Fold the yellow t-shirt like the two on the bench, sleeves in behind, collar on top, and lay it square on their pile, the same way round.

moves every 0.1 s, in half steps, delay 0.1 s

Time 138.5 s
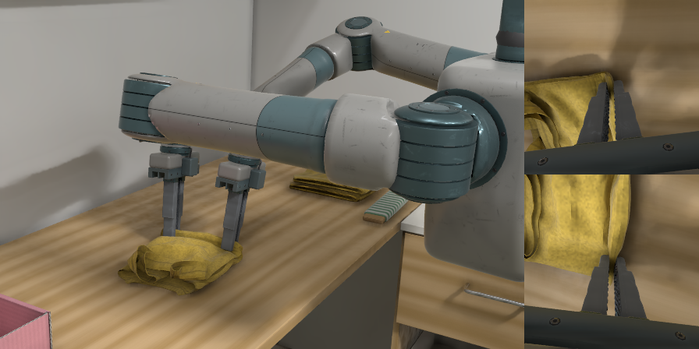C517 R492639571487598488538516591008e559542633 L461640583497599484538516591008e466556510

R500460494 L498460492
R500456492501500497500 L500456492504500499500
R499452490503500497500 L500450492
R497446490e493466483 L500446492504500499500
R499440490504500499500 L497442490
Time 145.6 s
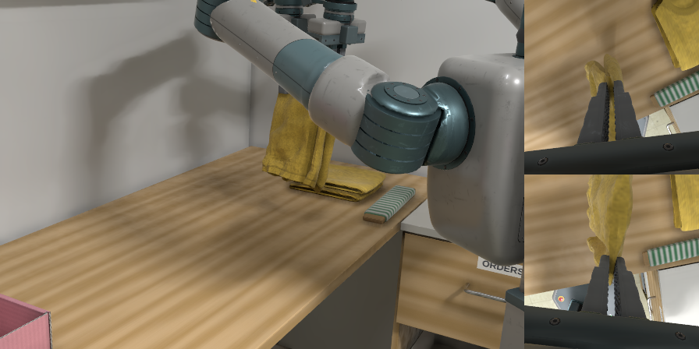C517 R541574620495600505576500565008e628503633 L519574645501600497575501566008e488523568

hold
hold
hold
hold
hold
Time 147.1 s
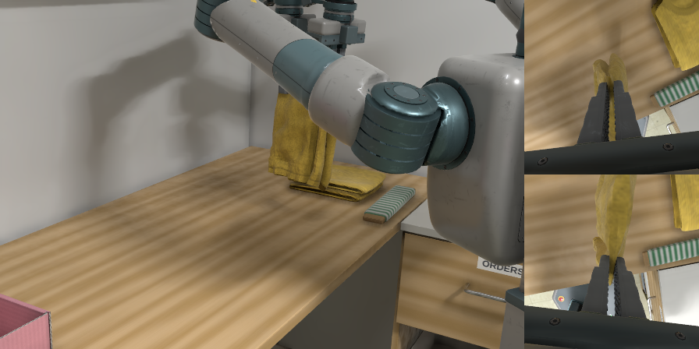C517 R541574620495600505576500565008e628503633 L519574645501600497575501566008e488523568

hold
hold
hold
hold
hold
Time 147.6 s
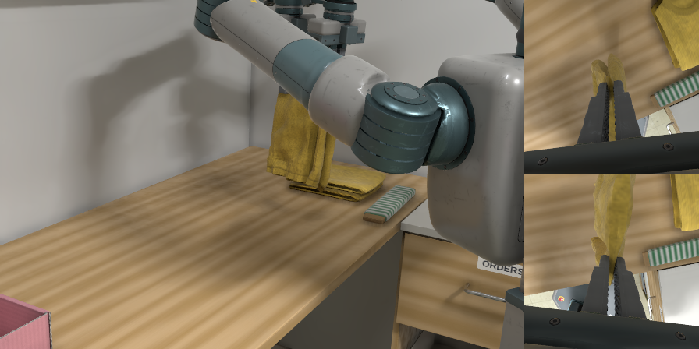C517 R541574620495600505576500565008e628503633 L519574645501600497575501566008e488523568

hold
hold
hold
hold
hold
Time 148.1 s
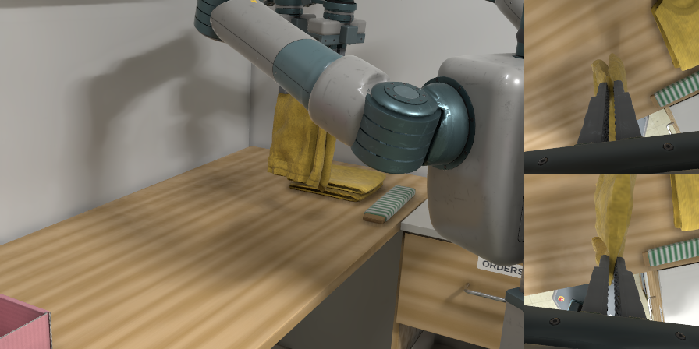C517 R541574620495600505576500565008e628503633 L519574645501600497575501566008e488523568

hold
hold
hold
R503498503500496500500 L500498500500496500500
R503498510502492499500 L497498503502494499500
R502498514501490497500 L493498504501490497500
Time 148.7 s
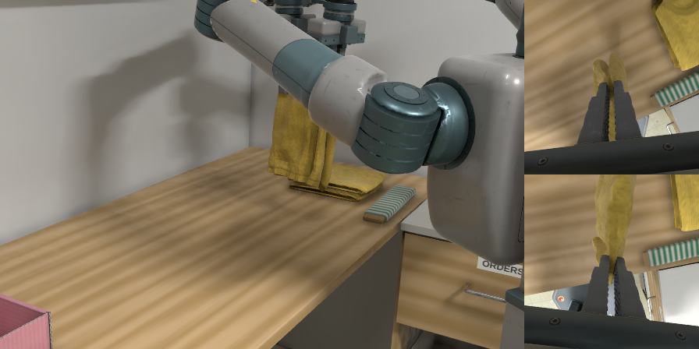C517 R541574620495600505575500566008e628503633 L519574645502600497575501566008e488523568

R502498518503488497500 L490498507503488497500
R502498520503486497500 L490496507503486497500
R503498522503484497500 L488496508503484497500
R503496524503482497500 L488496510503482497500
R502496527503482497500 L488496510503480497500
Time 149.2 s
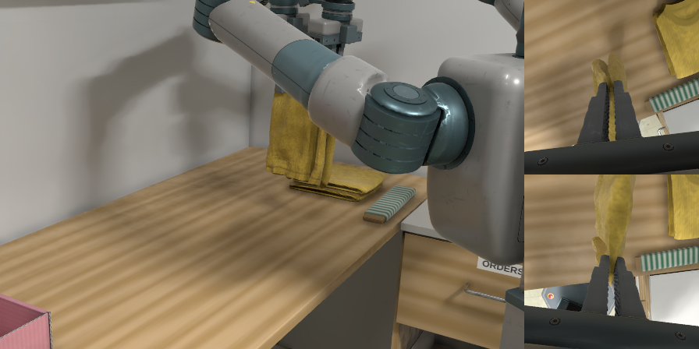C517 R541574625496600507568498573008e628505634 L517574647504600499568498573008e487523568

R503496530505480494500 L487498512505480494500
R502496533505478494500 L487498512505478494500
R501496535505476496500 L485498513505476494500
R501498537505474496500 L485496513505474496500
R502498541507474496500 L486496515507474496500
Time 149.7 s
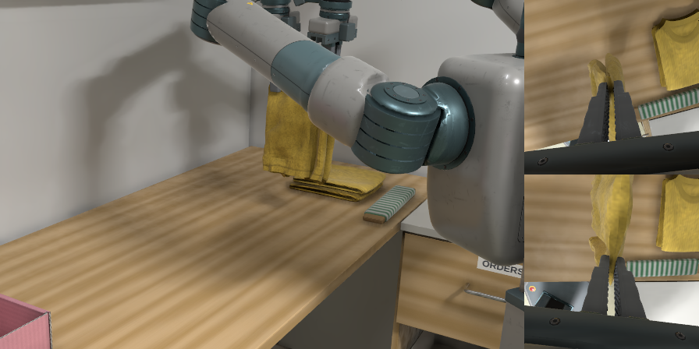C517 R541573632498600509556494583008e627507635 L513574650507600503556494583008e486524567

R502498546507472496500 L486496517507472496500
R500496548507472496500e494508502 L486496517507472496500
R501496550509470495500 L485496519507470496500
R500496552509470495500 L487498519509468495500
R500496554510468497500 L487498519509468495500
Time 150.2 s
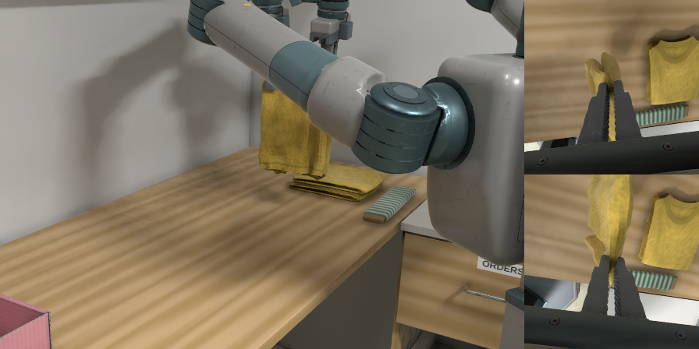C517 R541573642499599513538488592008e627509635 L510573654509599509538488592008e485525566

R499498557510468497500 L488498521510468497500
R499498559510466497500 L488498521510466497500
R498498561511466496500 L491496524510466497500
R497498564511466496500 L491496524511464496500
R496498566512464498500 L493496525511464496500
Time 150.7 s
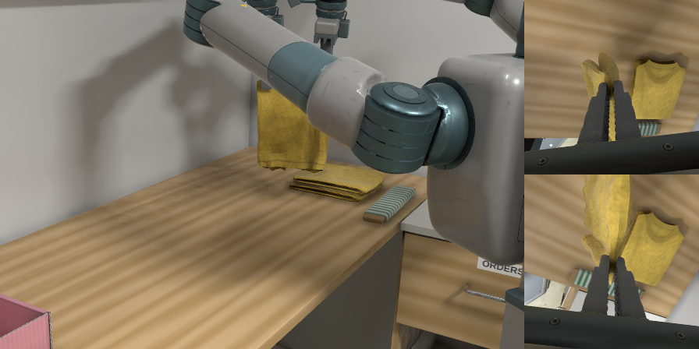C517 R540573654498598519515481597008e627512637 L507573658509598518514481597008e483525565

R496498566512464498500 L493498525512464498500
R494498569513464500500e502514508 L494498527512464498500
R493498571513464500500 L496498528513464500500
R493498573513464500500 L499498530513464500500
R493498573513464500500 L499496532513464500500
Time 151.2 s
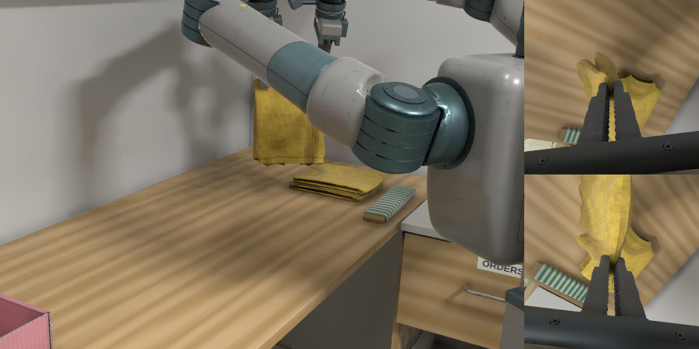C517 R538573668493596526489474596008e628515639 L506574664504596527489473596008e483525564

R493498573513464502500 L501498531513464500500
R493498571513464502500 L503498530513464502500e520488517
R494498569514464504500 L508498531511464503500
R494496569514464504500 L510496531511466503500
R496498566512466505500 L511496528511466503500
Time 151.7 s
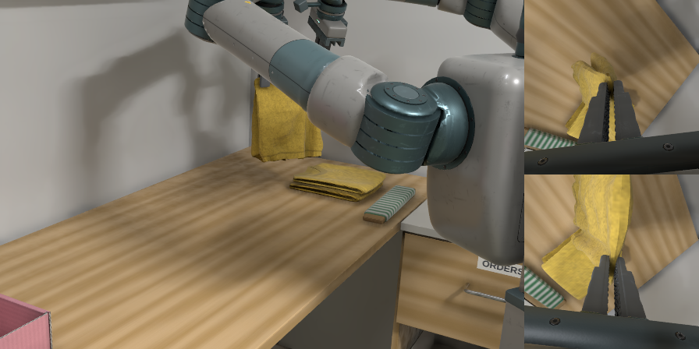C517 R536573683484594531466466587008e630519641 L506574671495593535466465587008e486522566

R494498563512466505500e505524511 L513498527512466505500
R494500561512468505500e503522510 L515500527512468505500
R495500558512468505500 L514500525510468505500
R496502556510470505500 L516500524510470505500
R498502553510470505500 L517500526510470505500
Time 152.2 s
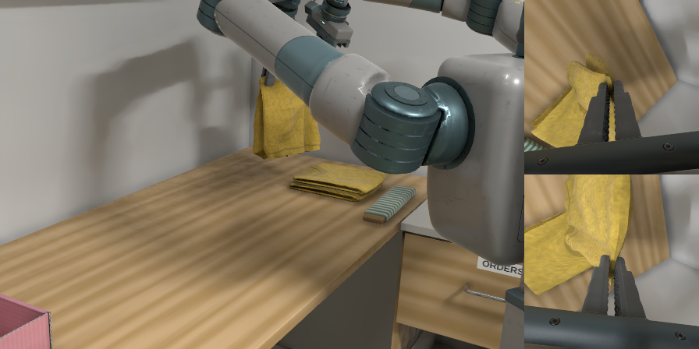C517 R535574697474591533448458574008e632524643 L508574677484590540448458574008e492520570

R496502549509472508500 L517502526510472505500
R496504547508472506500 L518504524508472506500
R495504545508474506500 L517504522508474506500
R497504543508476506500 L517504522508474506500
R495506539508476506500 L517504522508476506500
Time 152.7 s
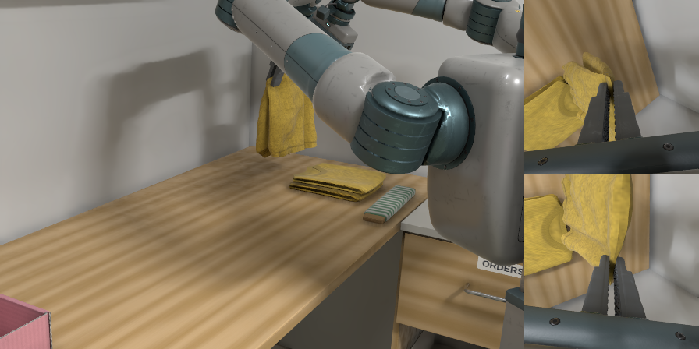C517 R534575707464588531436452560008e632529645 L512575683472587541436452560008e501520576

R497506537508478506500 L519506519506478506500
R498506534506480506500 L516504518506478506500
R497506532506480506500 L516504518506480505500
R498504528506482506500 L515504516506482505500
R498504526506484506500 L515504514504484505500
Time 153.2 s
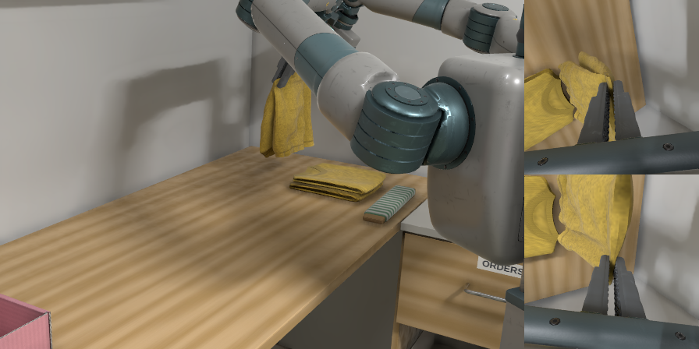C517 R533576715456585529430447547008e631535646 L515576688463584539429447547008e510521582

R498504521506486505500 L514504512504484505500
R500502519506486505500 L512502511504486505500
R499502517503488503500 L511502509504488505500
R500502513503490503500 L509502508503490503500
L506502505
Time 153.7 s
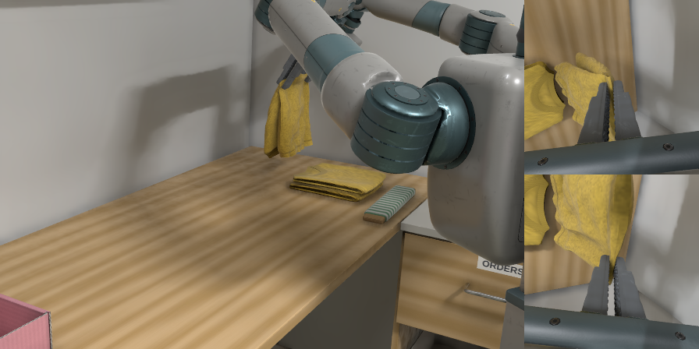C517 R533578721450583526427444539008e629538646 L518578691456582537427444539008e518523586

R501498502503496501500
L501498497
hold
hold
R501498496
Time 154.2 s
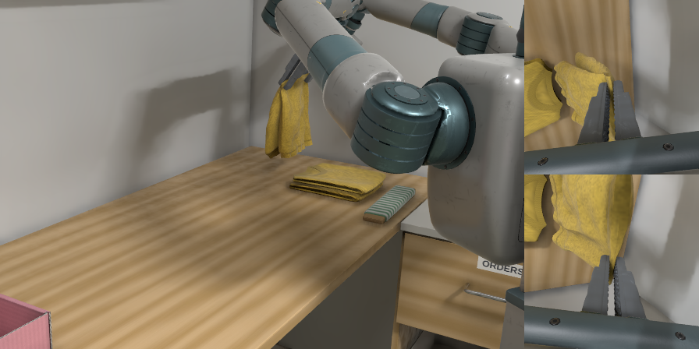C517 R533578722449582525427443536008e629538646 L519578692455582536426443537007e520523587

L501498496500498500500
hold
R500496494
hold
hold
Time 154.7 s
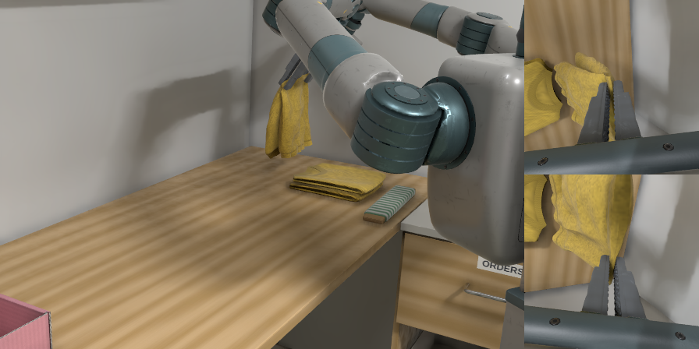C517 R532578721449582526427443536008e629538646 L519578692455582536426443536007e520523587

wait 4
R501502496 L497502497
R499508496 L497506497
R499512496 L495512497
R499514496 L497514497
R499516496 L497516497
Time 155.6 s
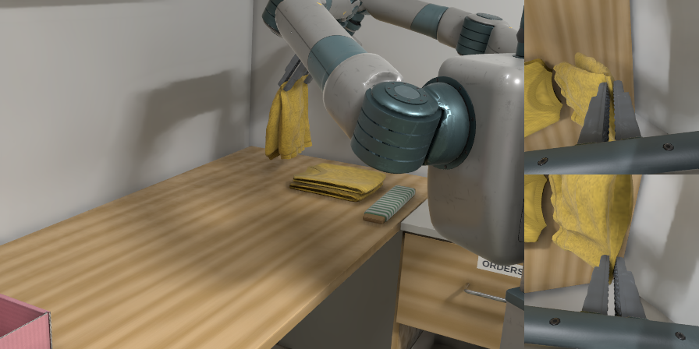C517 R532579722449582526427443536008e629539647 L518580692455582536426443536007e520524587

R499516496 L497516497
R499518496 L497516499
R499518496 L497518499
R499520496 L499518498
R499518496e487506498 L499520496
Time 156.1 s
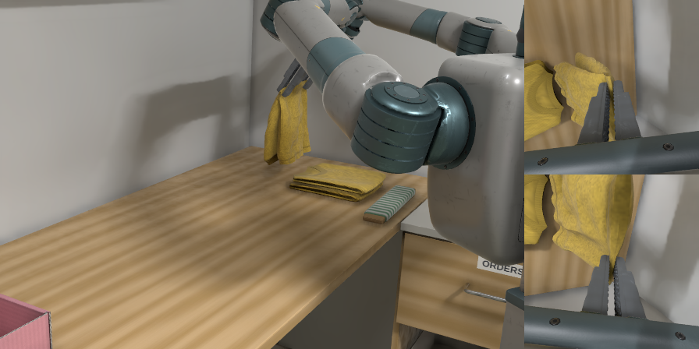C517 R532583722449582526427443536008e629542647 L518583692455582536426443536007e519526587

R499518496e487508498 L499518496
R501516496 L499518496
R502516493 L501516496
R505514494 L503514495
R512512490 L510512491501500502500
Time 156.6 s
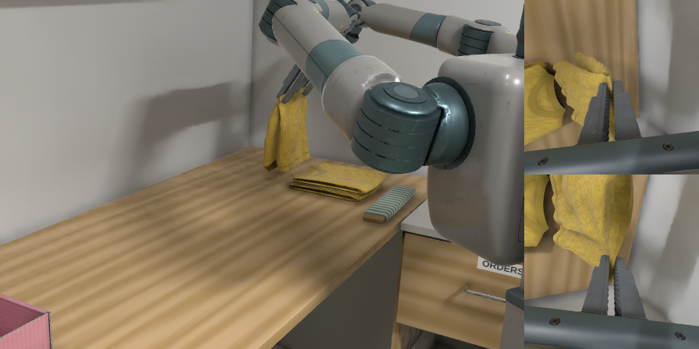C517 R532587722449582526427443536008e630543648 L518588692455582536426443536007e518528588

R519510488 L517510486
R528510483501500502500 L526510482
R532510482 L531510480503500501500
R535512479501500504500 L534510481
R535512479 L534512481501500502500
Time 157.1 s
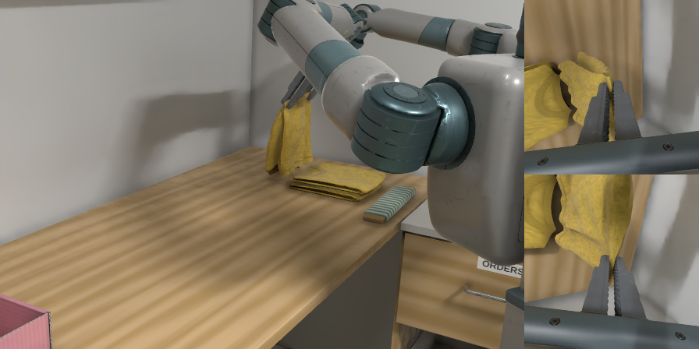C517 R536590720448581526427442536008e640544650 L522591690454581536427442536007e518528587

R537514478 L535512479501500502500
R537514478501498502500 L539514477501500502500
R539514477 L541514477
R541514477 L541516477501500502500
R541516477501500502500e552510505 L541516477
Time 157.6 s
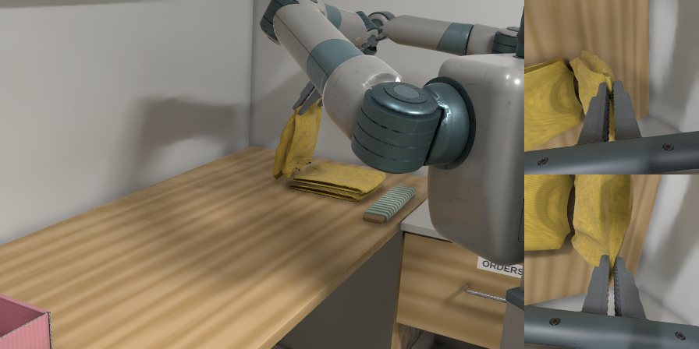C517 R544594716447580526428441536008e653546652 L530594686453580537428441536007e519527588

R541518477e553508502 L539518477501500502500
R539520477501500504500 L539522477501500502500
R539522477 L537524478501500504500
R537526478 L537526478
R538528480503500501500 L536526480
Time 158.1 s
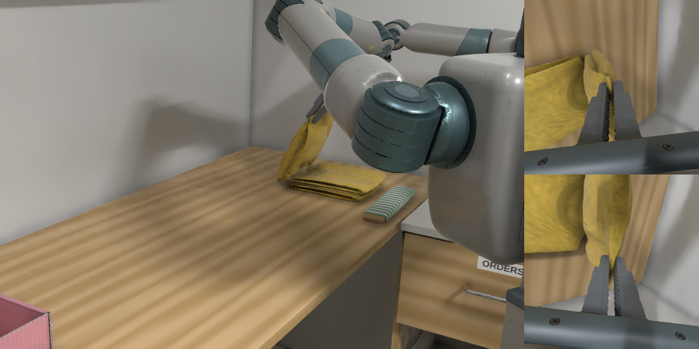C517 R552598712445579527429439535008e665548653 L538598682451579537429439536007e522528589

R536528480503500503500 L536528480503498501500
R533528479 L536528480503500503500
R533528479501498504500 L536530480
R534528481 L533530479501500504500
R532530482501500504500 L531530480
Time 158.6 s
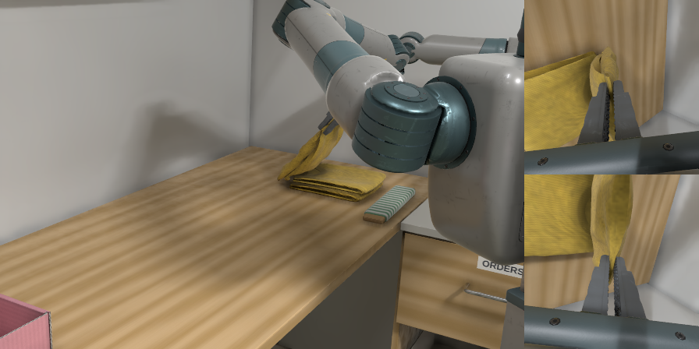C517 R560604708444578528430437535008e676552652 L546605679450577539430437535007e526530591

R532530482 L532532482501500504500
R530532482501500504500 L530530482
R530530482 L530530482503500503500
R528530483e532518494 L528530483
R528530483503500501500e529514493 L528530483
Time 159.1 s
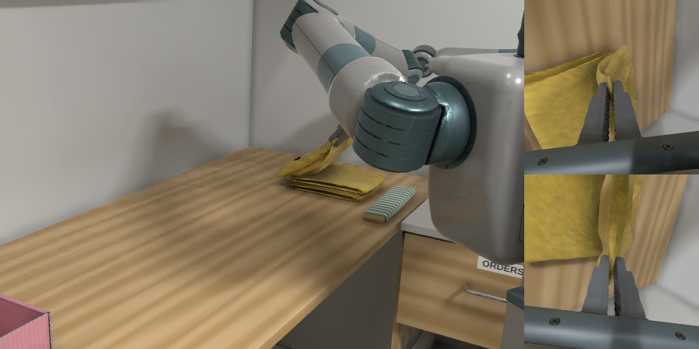C517 R566611705442576528432435534008e684556651 L552611676448576539432435534007e530533593

R526528483503500503500e530512495 L524530484501500504500
R525530486 L524528484
R523526487 L523526487501500504500
R523524487501498502500 L523524487
R521524485 L521524487503500501500
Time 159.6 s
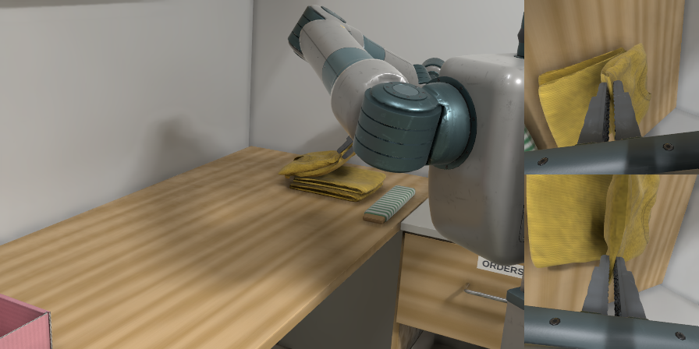C517 R572617703441575529433434533008e690558649 L558618673446574540433434534007e534537594

R521522487501500504500 L519522486503500501500
R519520488 L519522488
R517520488 L517520488501500504500
R515518489503500501500 L517518488
R515518489 L513516490
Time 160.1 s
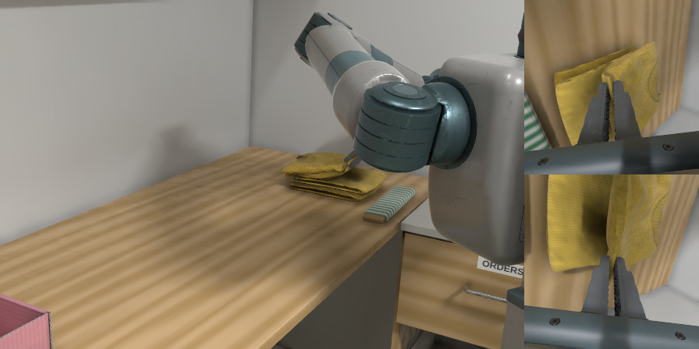C517 R576622701439574530434432533008e695561648 L562623671445573541434432533007e537540596

R513514490503500501500 L514514491
R512514492501500502500 L512514492503500501500
R510512493501500502500 L512512492
R510512493 L510512491
R510510493 L508510493
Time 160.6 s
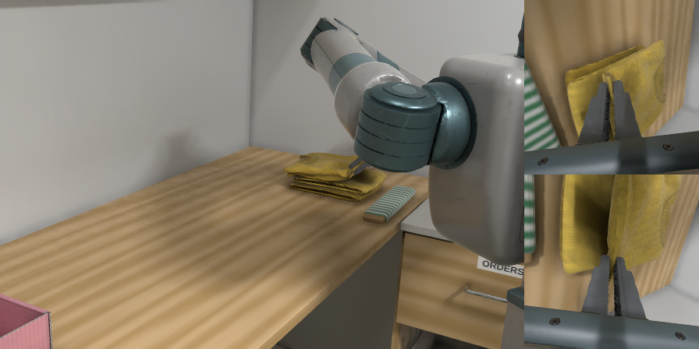C517 R579626700438573530435431533008e698563647 L565626670444572541435431532007e540542596

R508508493501500502500 L506508494
R505504494 L505504494
hold
hold
hold
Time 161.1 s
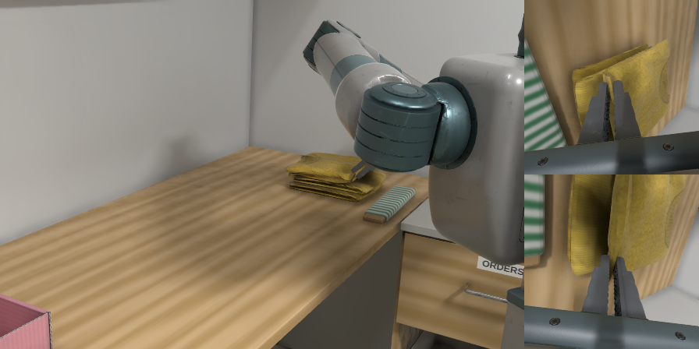C517 R580628699438572530436431533008e699564646 L566628669444572541435431532007e540543596

hold
hold
hold
hold
R497496499
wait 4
R503500495502500499500 L501500496501500502500
R505502494 L503500495
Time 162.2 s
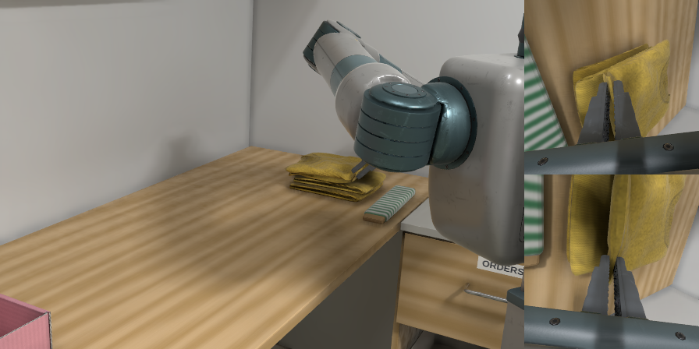C517 R580628699438572530436431532008e699564646 L566628669444572541435431532007e541543597

R506504494 L505502494
R509504495500502500500 L507504496500502500500
R511504495 L509506495
R512506492500504500500 L509508495
R512508492 L508508493500502500500e499524503
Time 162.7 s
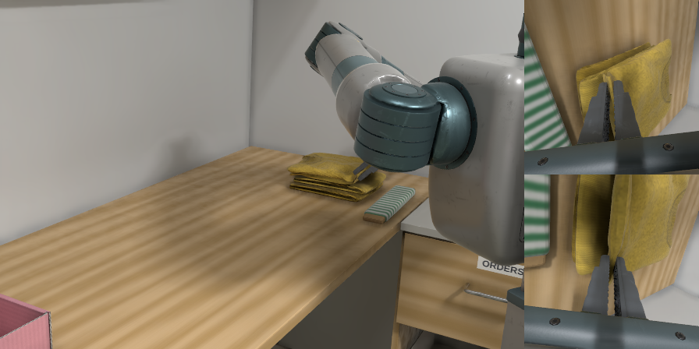C517 R582629698438572531436431533008e701565645 L568629669444572542436431533007e542544597

R512508492 L508508493e494530502
R511508495500502500500 L508510493500502500500
R509508495 L509508495
R509508495 L507508496500502500500
R508508493 L507508496
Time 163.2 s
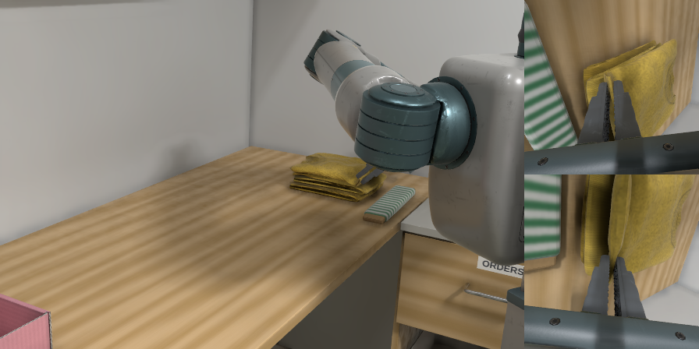C517 R584631698439572532436431534008e703566644 L569632668445572542436431534007e541548597

R506508494 L505508494
R505508494 L505508494
R505506496500502500500 L503506497
R503504497 L503504497
R503502497
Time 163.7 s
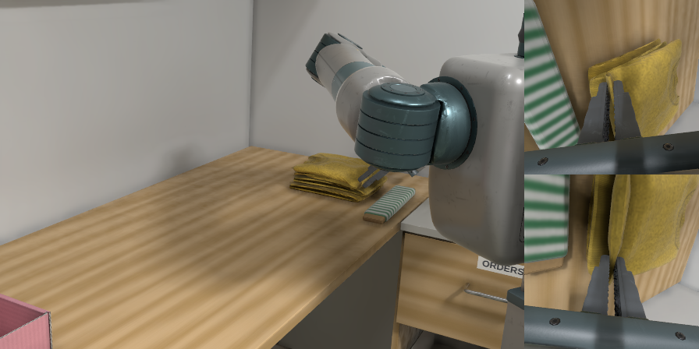C517 R585633697439572532437431535008e704567644 L570633668445572542436431534008e542549597

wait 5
L497498497
hold
hold
hold
hold
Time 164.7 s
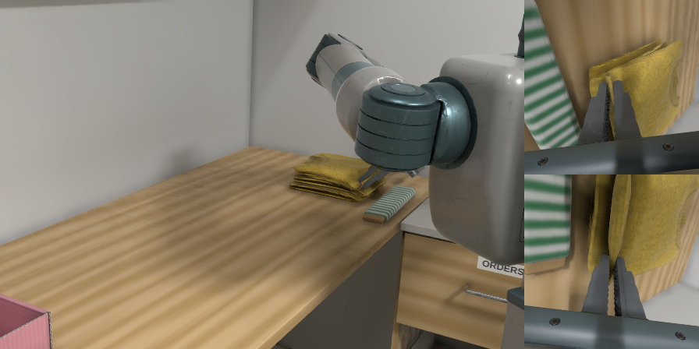C517 R586633697439572532437431535008e704567644 L570634668445572543436431534007e542549597

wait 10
R499498498502500499508 L499498496502502499508
hold
hold
L499498498500500500500
R499498496500500500508 L499498498500500500508
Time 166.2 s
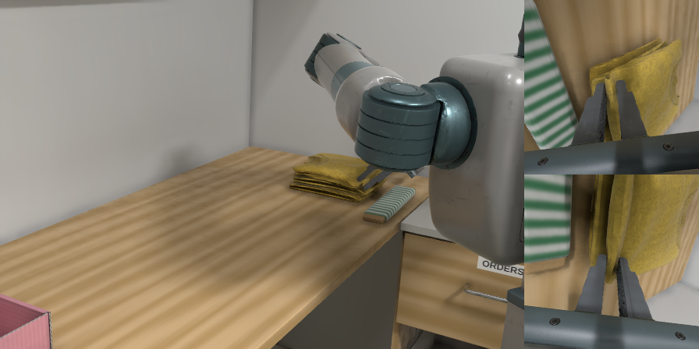C517 R586633697439572533437431534016e704567644 L570634668445572543436431534016e541549597

hold
R497498497500500500508 L499498496500500500509
hold
R497498497500500500504 L499498496500500500504
R503498495 L503498497
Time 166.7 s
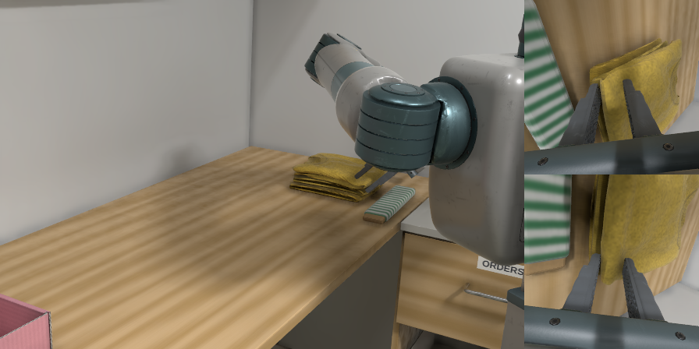C517 R585634697439572533437431534036e704567644 L570634668445572543436431534037e542549597

R506496494500500500504 L506498494500500500504
R513494490 L512494492
R517490488500500500504 L517490488500500500504
R521484485 L521484485
R522476485500500500504 L522478485500500500504
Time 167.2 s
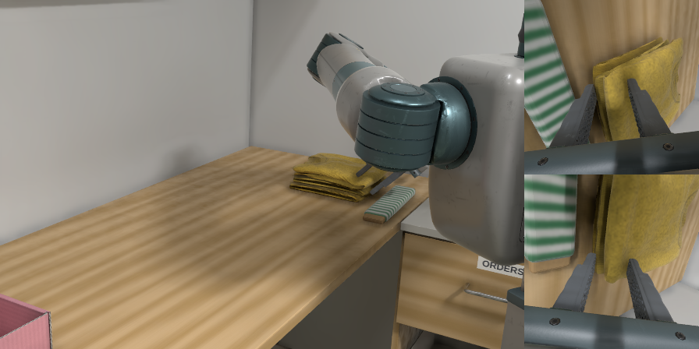C517 R588633696439572533437431534044e707567643 L573633667445572543437431535045e543549597

R522468485 L522468485
R521460485499500498506 L521460485500500500506
R515456489498498494500 L512456486499502496500
R509456495497498490507 L503458489497504490506
R502458499494498487500 L495460489496506489500
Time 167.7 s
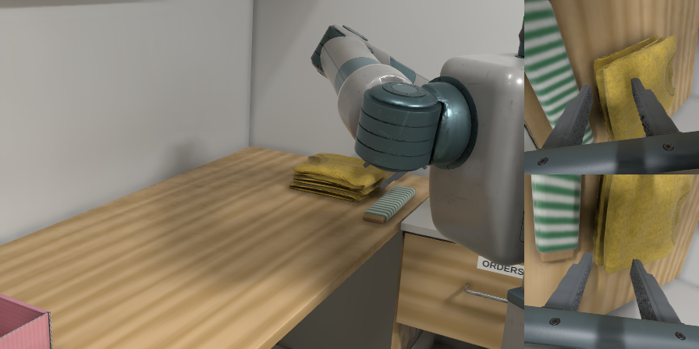C517 R592625694440574532435432535061e710563641 L577626664447573543436432536061e543544597

R497460503493498485506e473466515 L490464488494508487507
R495462504493498485500e467464516 L488464487494508487500e472482496
R495460504493500485507 L487462485494508487506
R492462502493500485500 L486464483494508487500
R491458505493500485506 L484462482493508485506
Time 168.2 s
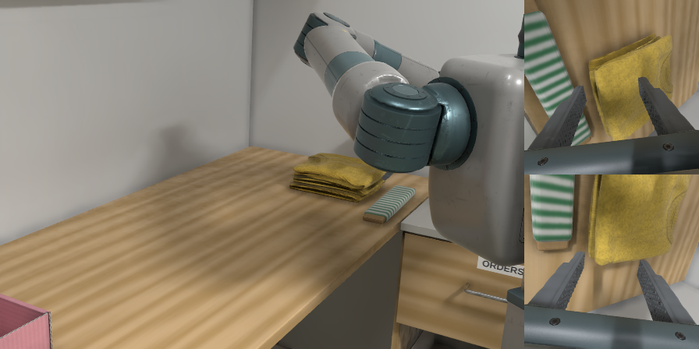C517 R591618695448581528429441537074e705556644 L574619662456579543432440542074e533538594

R489460504493498483500 L481462481493508485500
R489460504493498483506 L481464481491508486506
R487462504490500482500 L480466477490508488500
R485462505490500482506 L478466476488508489506
R482460508490500480500 L477466474486510490500
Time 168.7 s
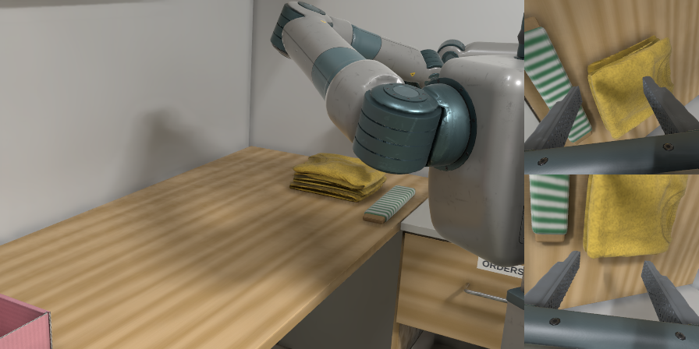C517 R589610697458588522422452540092e696549647 L571612658466585540430449550092e521533590

R480460508490500480506 L475466472486510488506
R476460510489502478500 L472466469486510488500
R472460511491502478506 L469466468486508488506
R470460511491502478500 L467464466486508488500
R467460515492500480506 L466464465486510488506
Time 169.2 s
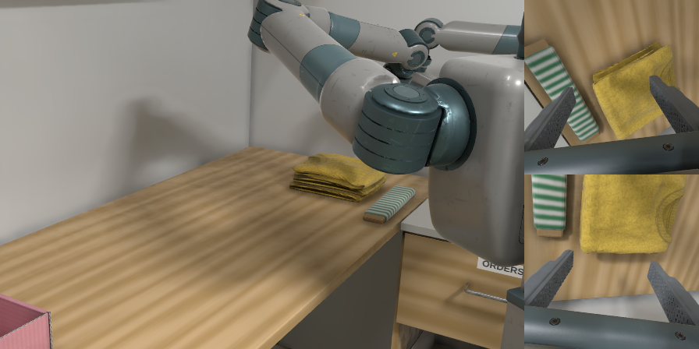C517 R584603699471595515416468544104e679542651 L565605653476591533429461559104e510530585

R465460515490500480500 L465466461486510488500
R463460516490500480506e384468505 L462466459486510488506
R459458515490502480500e378468498 L460466458486508488500
R457460518492502480506 L457466457486510490507
R453460519492502480500 L457468455486510490500
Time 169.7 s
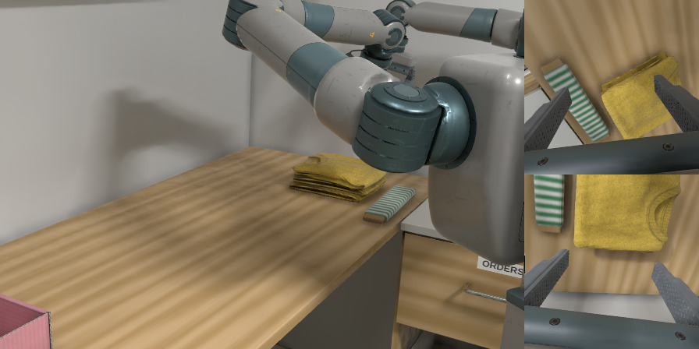C517 R576595703485599507413484546122e657535651 L557598645487596525431473567123e498528577

R453460519492500480506 L457468455488510489506
R459464515493500483500 L463472461488508489500
R468472510496500487500 L469478468491506492500
R475478508496500489500 L475482474492504494500
R480480508497500490500 L480484477494504495500
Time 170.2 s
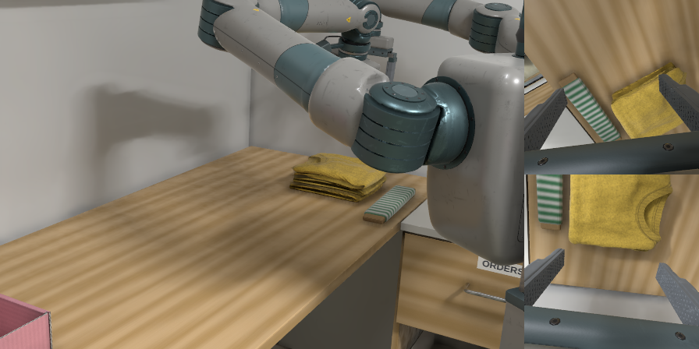C517 R568588707497600502412496547128e631533646 L550593638494598518434483573128e489528571

R483484505498500492500 L483486480494502495500
R489488499
hold
hold
hold
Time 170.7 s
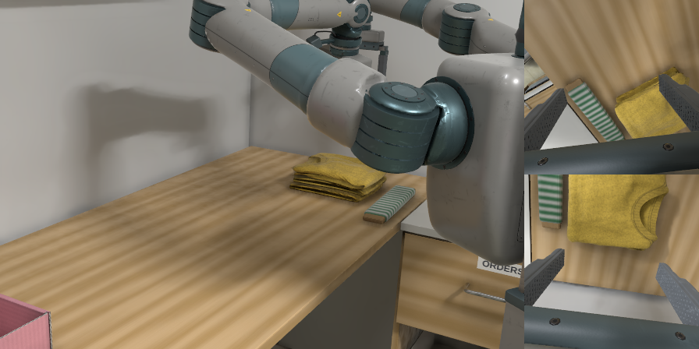C517 R565586708500600500412500547128e616534641 L547591635497599516434486574128e486528568

hold
hold
hold
R504500492
hold
hold
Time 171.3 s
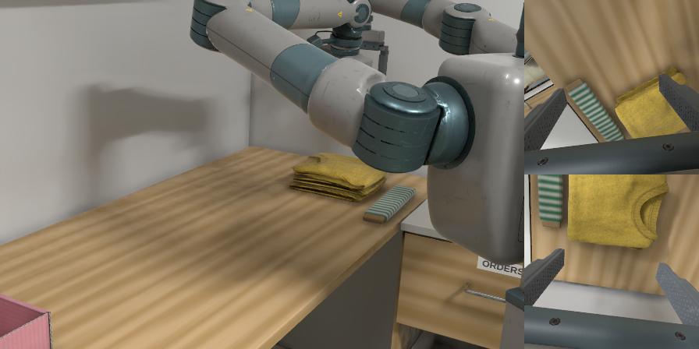C517 R566586709500600500412500547128e616534641 L547591635496599516434486574128e486528568

hold
hold
hold
hold
hold
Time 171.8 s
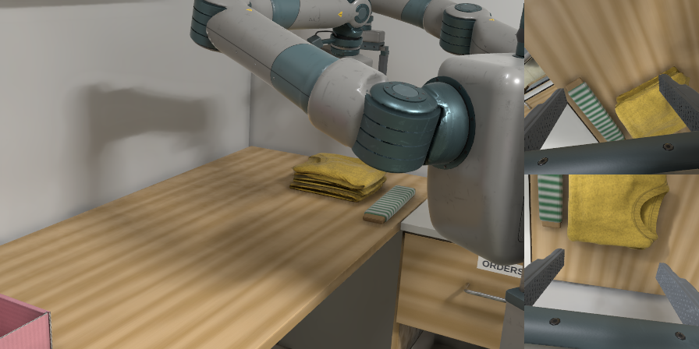C517 R566586709500600500412500547128e617534641 L547591635496599516434486574128e486528568

hold
hold
hold
